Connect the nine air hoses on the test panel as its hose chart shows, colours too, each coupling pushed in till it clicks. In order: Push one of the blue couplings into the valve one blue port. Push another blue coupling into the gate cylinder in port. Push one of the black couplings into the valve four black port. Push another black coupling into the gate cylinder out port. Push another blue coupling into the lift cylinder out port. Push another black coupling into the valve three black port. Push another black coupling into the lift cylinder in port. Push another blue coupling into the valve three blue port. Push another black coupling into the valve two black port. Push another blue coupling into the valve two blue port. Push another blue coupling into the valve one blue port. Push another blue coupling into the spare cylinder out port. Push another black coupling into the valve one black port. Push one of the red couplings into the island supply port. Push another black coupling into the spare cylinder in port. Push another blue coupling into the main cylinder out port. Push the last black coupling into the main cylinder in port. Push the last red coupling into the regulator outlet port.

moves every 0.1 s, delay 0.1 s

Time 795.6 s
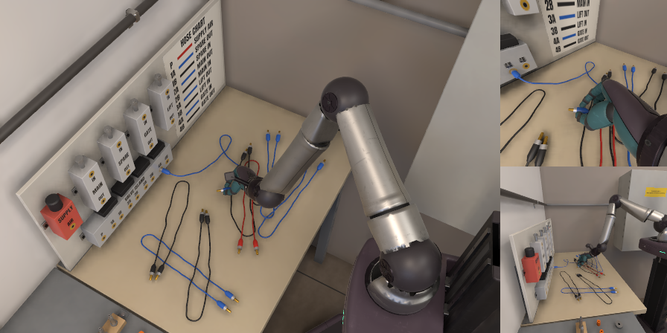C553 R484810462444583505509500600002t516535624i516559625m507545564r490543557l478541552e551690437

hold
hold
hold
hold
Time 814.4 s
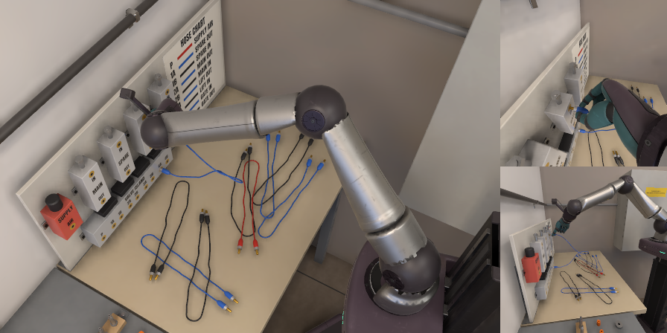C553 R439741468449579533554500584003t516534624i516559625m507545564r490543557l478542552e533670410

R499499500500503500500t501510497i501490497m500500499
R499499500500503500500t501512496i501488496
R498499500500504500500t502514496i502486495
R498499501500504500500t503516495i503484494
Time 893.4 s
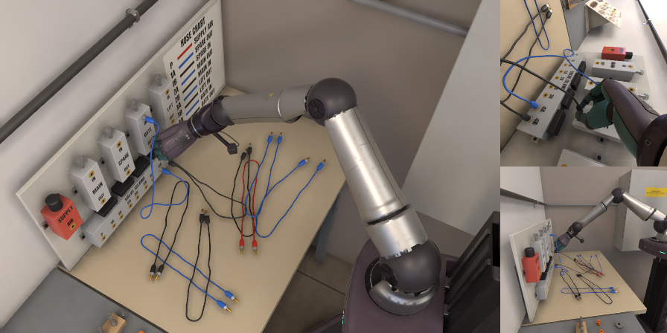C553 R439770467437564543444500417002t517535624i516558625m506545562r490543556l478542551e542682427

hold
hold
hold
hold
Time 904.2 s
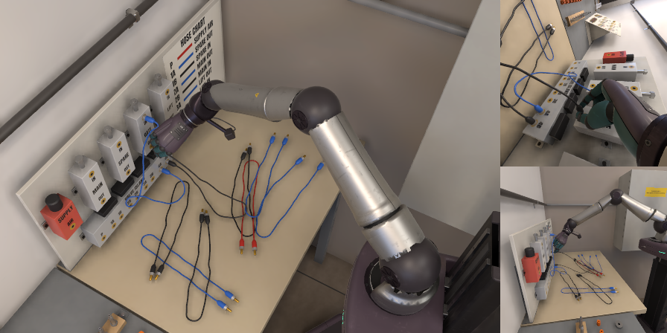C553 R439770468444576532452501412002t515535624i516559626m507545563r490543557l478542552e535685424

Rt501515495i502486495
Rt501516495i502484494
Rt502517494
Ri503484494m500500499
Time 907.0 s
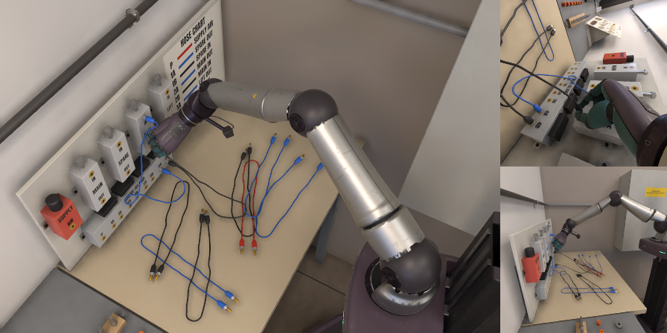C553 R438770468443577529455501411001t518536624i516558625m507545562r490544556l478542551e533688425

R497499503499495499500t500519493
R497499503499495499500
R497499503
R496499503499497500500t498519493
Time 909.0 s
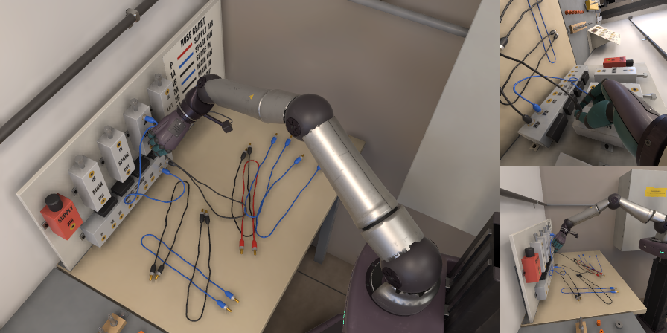C553 R437770468441577525462500408000t520536624i516558625m507545562r490544556l478542551e531692426

R498498502500497499500
R498498503500496499500
R498499503499495499500
R497498503499496499500
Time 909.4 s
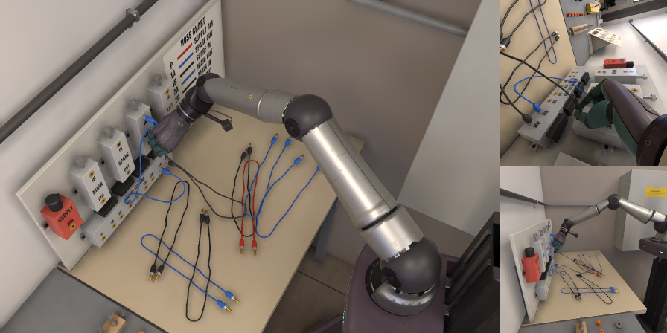C553 R437770468441577523464501407000t520536624i516558625m507545562r490544556l478542551e531693426

R496499503499497500500
R496498503
R495498504
hold
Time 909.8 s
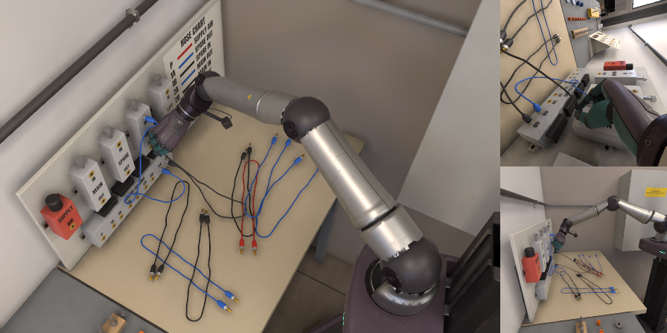C553 R437770469441578521467500405000t520537624i516558625m507545562r490544556l478542551e530695427

hold
R495498503
hold
hold
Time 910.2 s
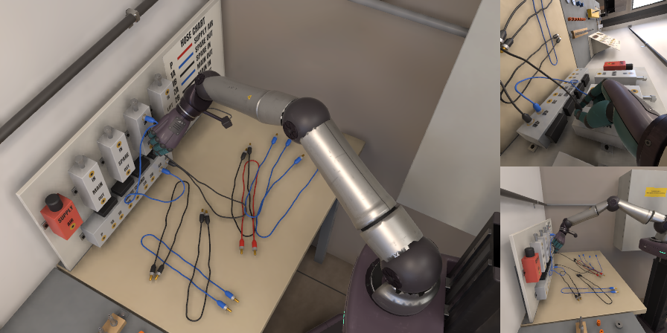C553 R437770469440578521468500405000t521537624i516559625m507545562r490544556l478542551e530695427

hold
hold
hold
hold
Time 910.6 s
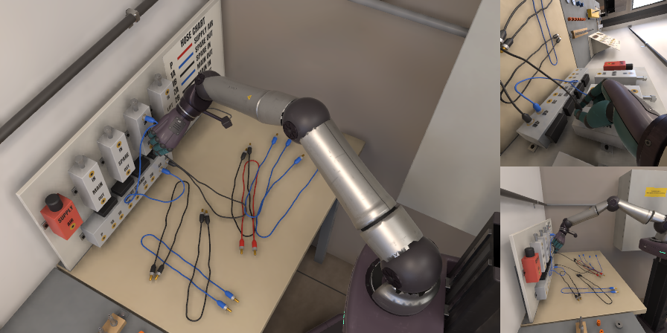C553 R437770469440578521468500405000t521537624i516559625m507545562r490544556l478542551e530695427

hold
hold
hold
R496498503500499500500
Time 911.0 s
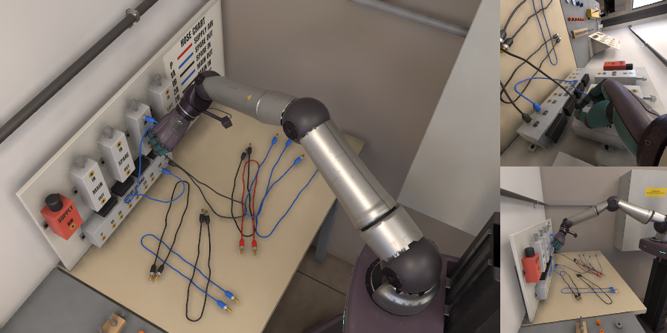C553 R437770469440578520468500405000t521537624i516559625m507545562r490544556l478542551e530696427

R497498502500498500500
R498498503500497500500
R498498503500496500500
R497498503
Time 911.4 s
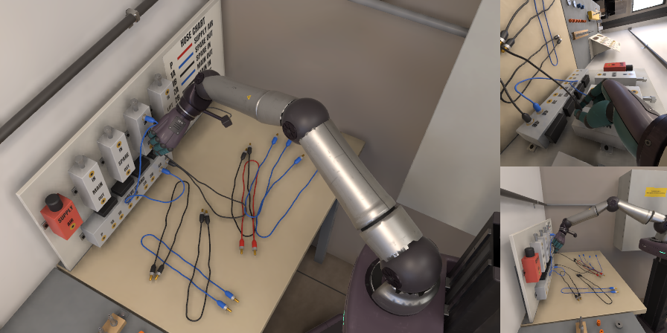C553 R437770469440578519470500405000t521537624i516559625m507545562r490544556l478542551e530696427

R496498503
R495498503
R495498504
R494498504
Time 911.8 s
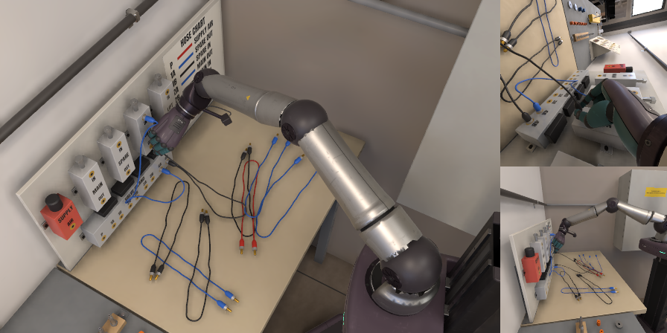C553 R437770469440578518472500404000t521538624i516559626m507545562r490544556l478542551e530698427

hold
hold
hold
hold
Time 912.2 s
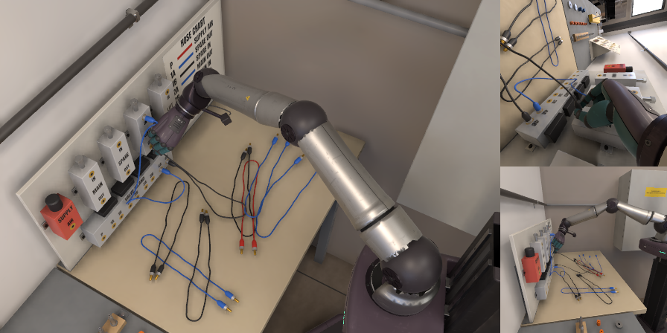C553 R437770469440578518472500404000t522538624i516559626m507545562r490544556l478542551e529699428

hold
hold
hold
hold
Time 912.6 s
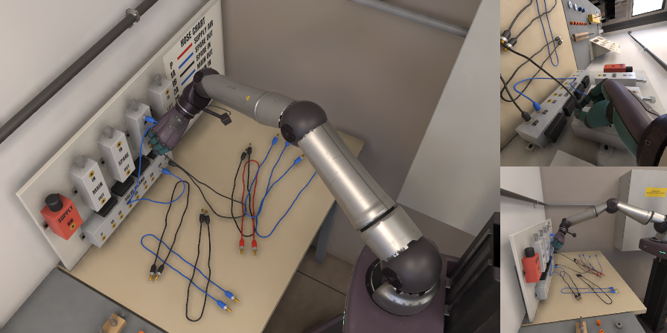C553 R437770469440578518472500404000t522538623i516559626m507545562r490544556l478542551e529699428

hold
hold
hold
R496498502500499500500
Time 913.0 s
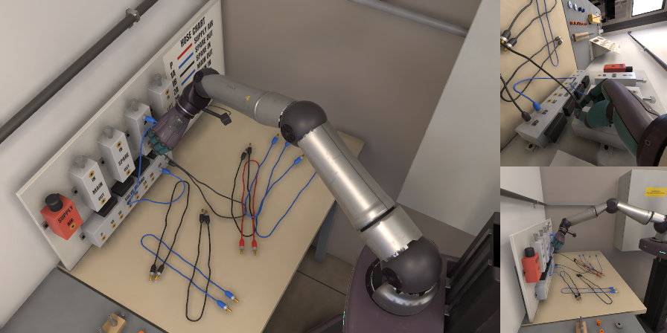C553 R437770469440578518472500404000t522538623i516559626m507545562r490544556l478542551e529699428

R497498502
R498499502500497500500
R498499503500497500500
R497499503500497500500
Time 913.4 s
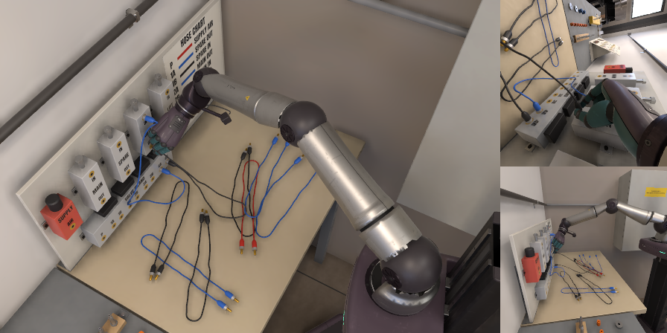C553 R437770469439578517474500403000t522538624i516559626m507545562r490544556l478542551e529699428

R496498503
R495498503
R494498503
hold
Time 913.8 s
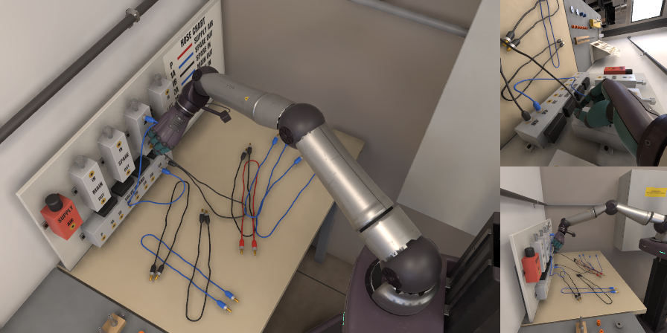C553 R437770469439578515477500403000t522539623i516560626m507545562r490544556l478542551e529701428

R494498503
hold
hold
hold
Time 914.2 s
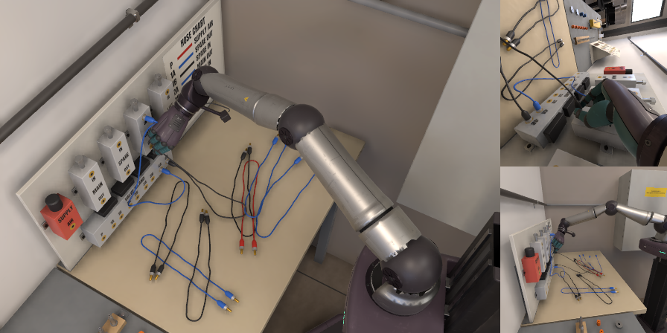C553 R437770470439578515477500403000t522539623i516560626m507545562r490544556l478542551e528702428

hold
hold
hold
hold
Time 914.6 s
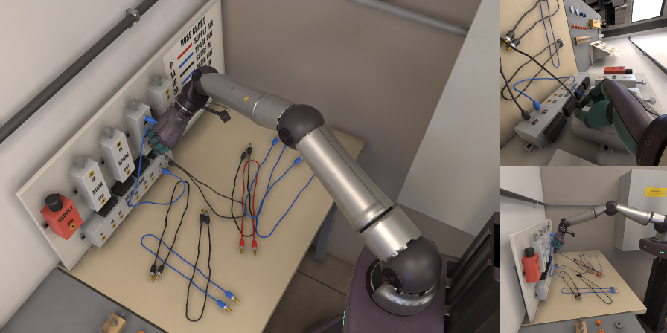C553 R437770470439578515477500403000t522539623i516560626m507545562r490544556l478542551e528702428

hold
hold
hold
hold
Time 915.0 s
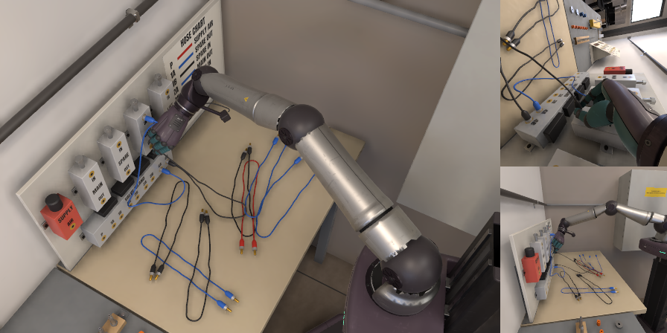C553 R437770470439578515477500403000t522539623i516560626m507545562r490544556l478542551e528702428

hold
hold
hold
hold
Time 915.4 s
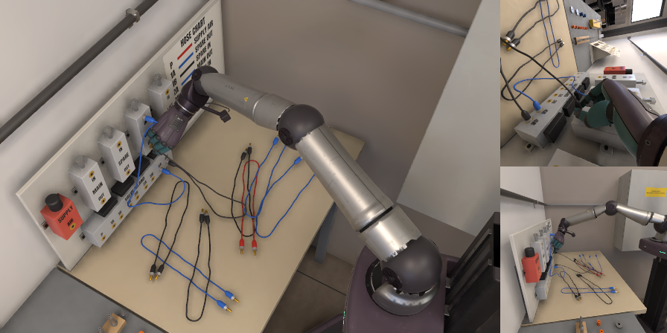C553 R437770470439578515477500403000t522539623i516560626m507545562r490544556l478542551e528702428

hold
hold
hold
hold
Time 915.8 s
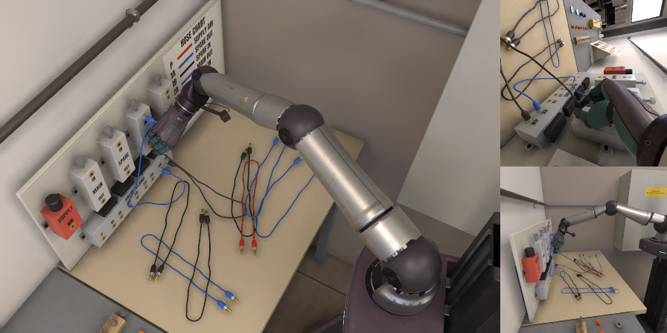C553 R437770470439578515477500403000t522539623i516560626m507545562r490544556l478542551e528702428

hold
hold
hold
hold
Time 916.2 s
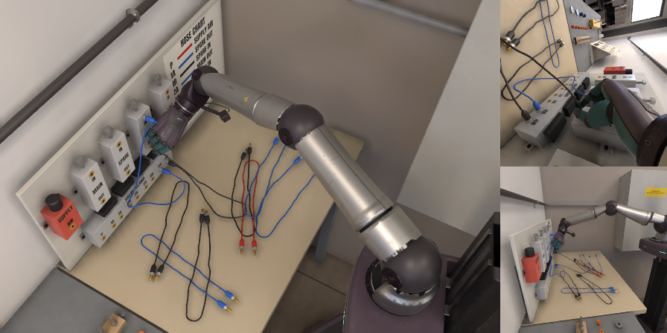C553 R437770470439578515477500403000t522539623i516560626m507545562r490544556l478542551e528702428

hold
hold
hold
hold
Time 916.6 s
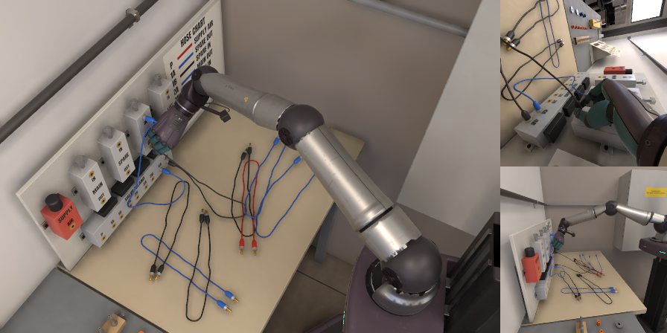C553 R437770470439578515477500403000t522539623i516560626m507545562r490544556l478542551e528702428

hold
hold
hold
hold
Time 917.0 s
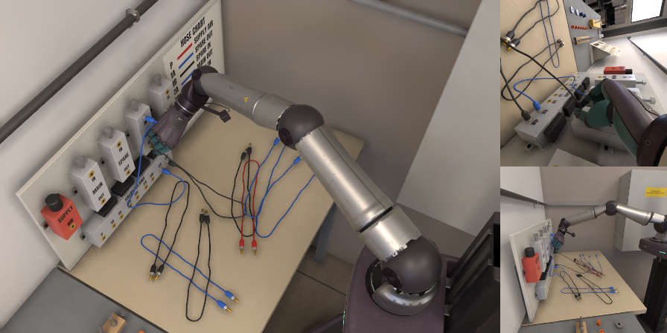C553 R437770470439578515477500403000t522539623i516560626m507545562r490544556l478542551e528702428

hold
hold
hold
hold
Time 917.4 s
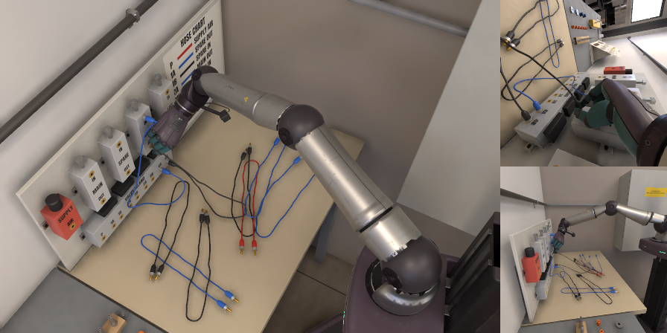C553 R437770470439578515477500403000t522539623i516560626m507545562r490544556l478542551e528702428

hold
hold
hold
hold
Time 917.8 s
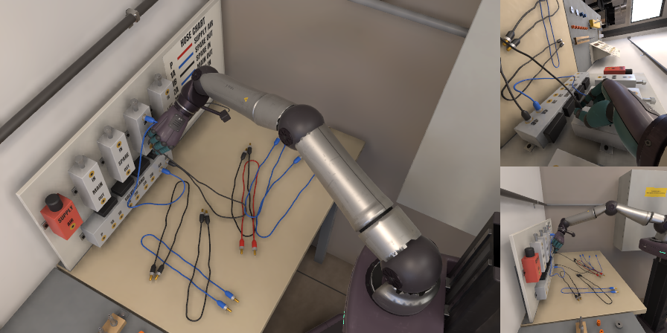C553 R437770470439578515477500403000t522539623i516560626m507545562r490544556l478542551e528702428

hold
hold
hold
hold
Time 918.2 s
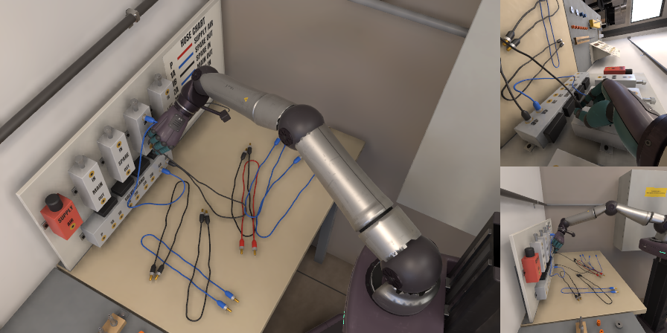C553 R437770470439578515477500403000t522539623i516560626m507545562r490544556l478542551e528702428

hold
hold
hold
hold
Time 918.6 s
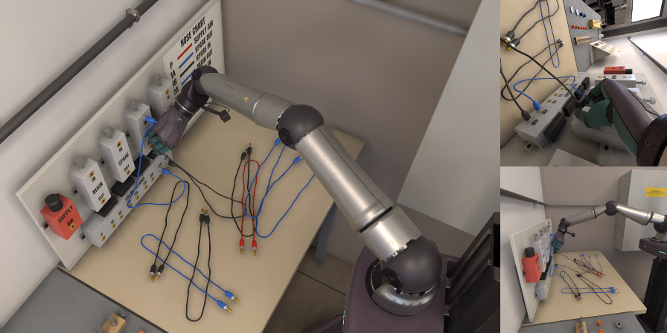C553 R437770470439578515477500403000t522539623i516560626m507545562r490544556l478542551e528702428

hold
hold
hold
hold
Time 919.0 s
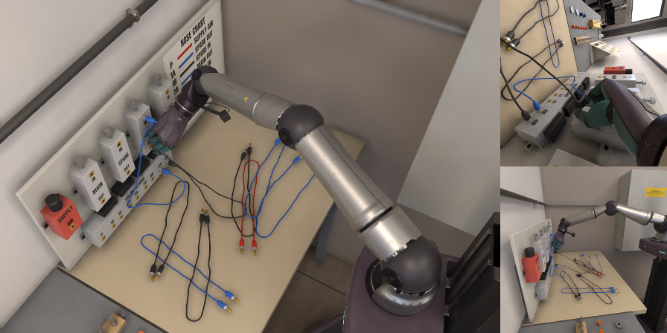C553 R437770470439578515477500403000t522539623i516560626m507545562r490544556l478542551e528702428

hold
hold
hold
hold
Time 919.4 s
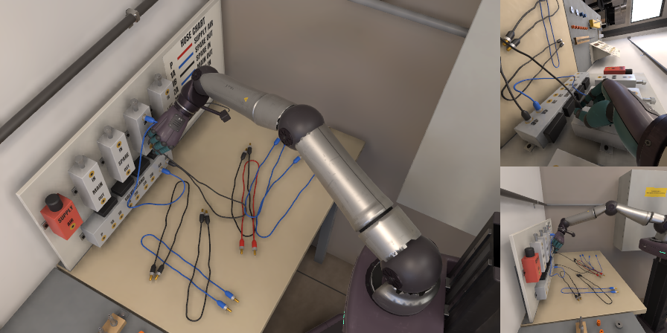C553 R437770470439578515477500403000t522539623i516560626m507545562r490544556l478542551e528702428

hold
hold
hold
hold
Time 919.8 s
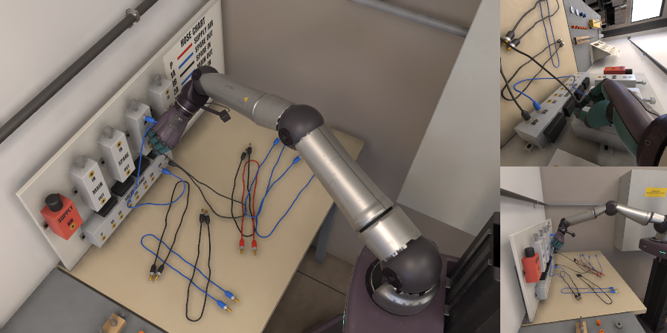C553 R437770470439578515477500403000t522539623i516560626m507545562r490544556l478542551e528702428

hold
hold
hold
hold
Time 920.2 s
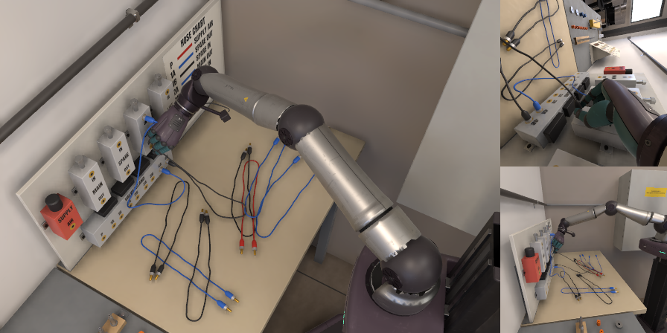C553 R437770470439578515477500403000t522539623i516560626m507545562r490544556l478542551e528702428

hold
hold
hold
hold
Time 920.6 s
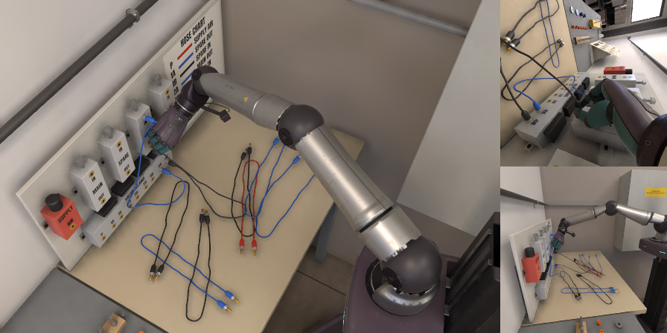C553 R437770470439578515477500403000t522539623i516560626m507545562r490544556l478542551e528702428

hold
hold
hold
hold
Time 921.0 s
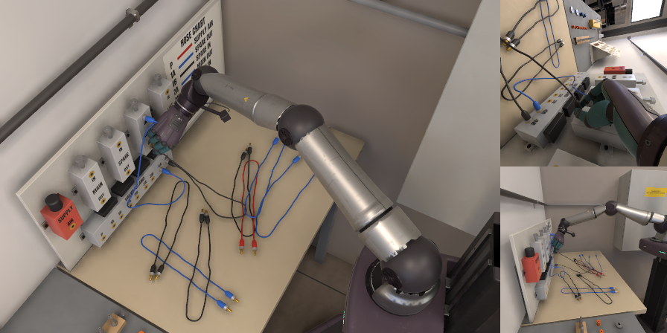C553 R437770470439578515477500403000t522539623i516560626m507545562r490544556l478542551e528702428

hold
hold
hold
hold
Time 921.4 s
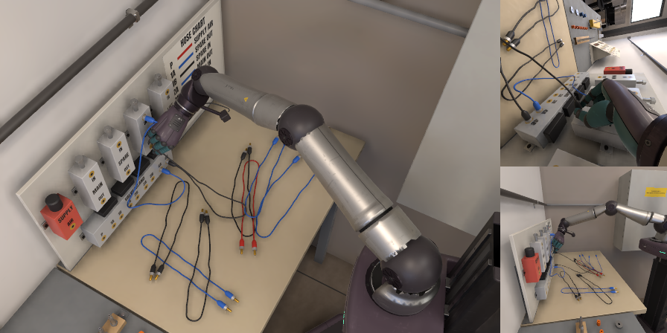C553 R437770470439578515477500403000t522539623i516560626m507545562r490544556l478542551e528702428

hold
hold
hold
hold
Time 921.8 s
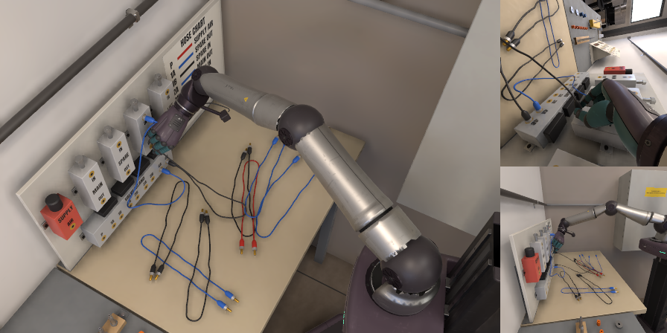C553 R437770470439578515477500403000t522539623i516560626m507545562r490544556l478542551e528702428

hold
hold
hold
hold
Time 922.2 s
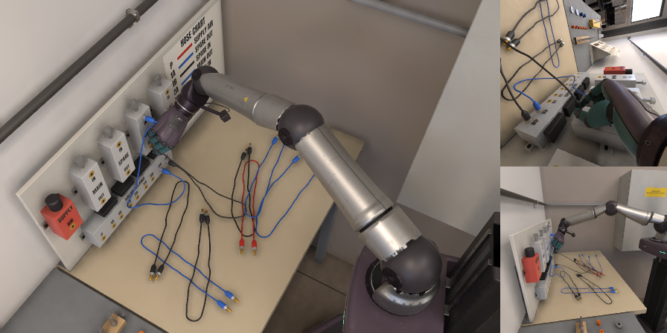C553 R437770470439578515477500403000t522539623i516560626m507545562r490544556l478542551e528702428

hold
hold
hold
hold
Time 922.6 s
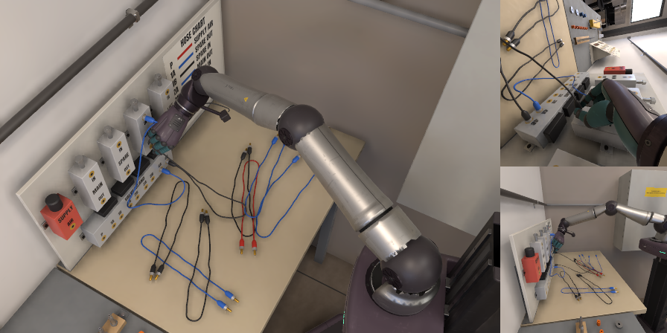C553 R437770470439578515477500403000t522539623i516560626m507545562r490544556l478542551e528702428

hold
hold
hold
hold
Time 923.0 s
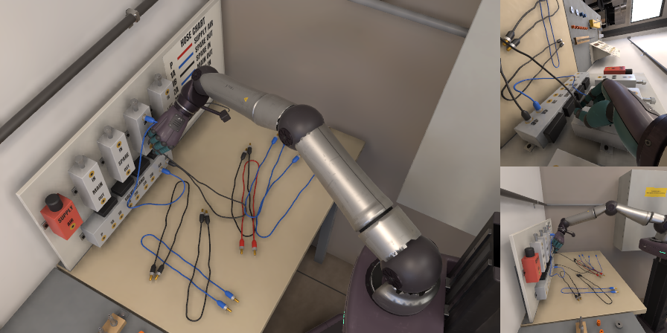C553 R437770470439578515477500403000t522539623i516560626m507545562r490544556l478542551e528702428

hold
hold
hold
hold
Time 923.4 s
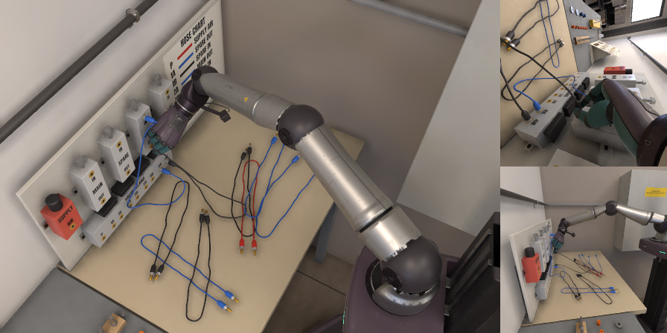C553 R437770470439578515477500403000t522539623i516560626m507545562r490544556l478542551e528702428

hold
hold
hold
hold
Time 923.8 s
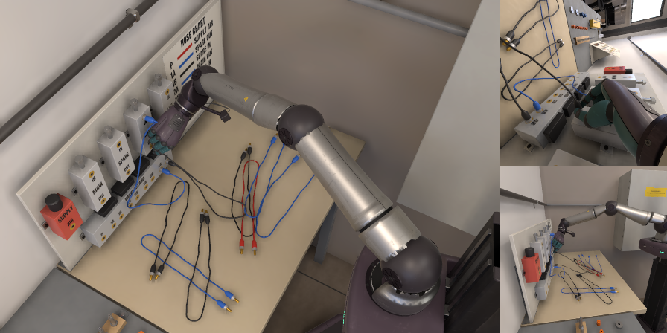C553 R437770470439578515477500403000t522539623i516560626m507545562r490544556l478542551e528702428

hold
hold
R496498501500504501500
R498498499500507501500t495514494i503480492e507485499
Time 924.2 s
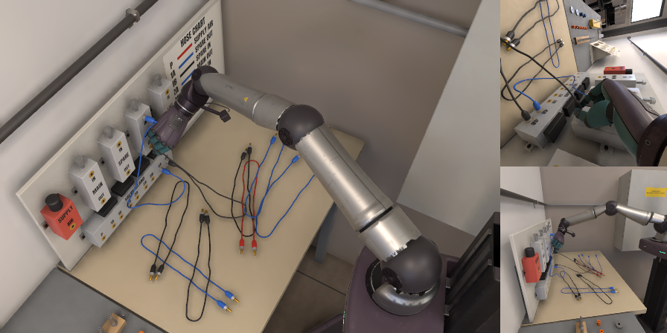C553 R437770470439578515477500403000t522539623i516560626m507545562r490544556l478542551e528702428

R499497498500510501500
R500497497500511501500
R500497498500509501500
Rt496514495i503482493
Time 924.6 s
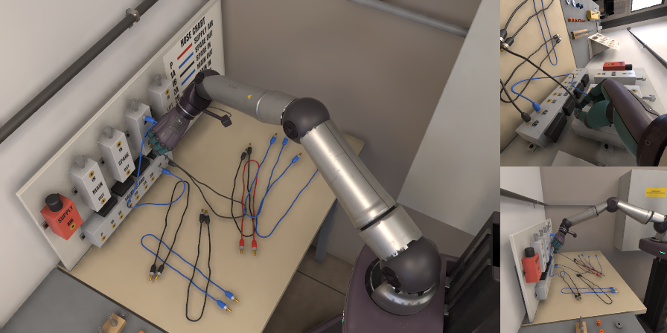C553 R437770469440577520468500405000t522539623i516560626m507545562r490544556l478542551e531697428

R500497499
hold
hold
hold
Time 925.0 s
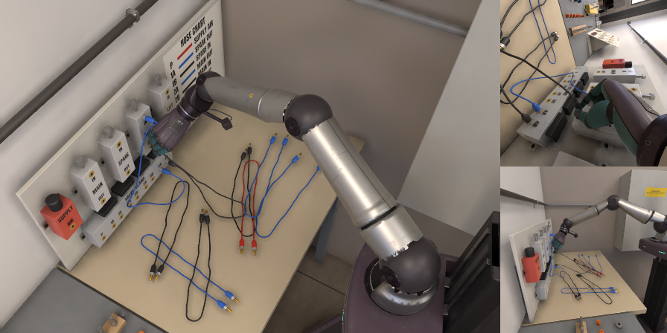C553 R437770469440577522465499406000t521538624i516559626m507545562r490544556l478542551e532694427

hold
hold
hold
hold
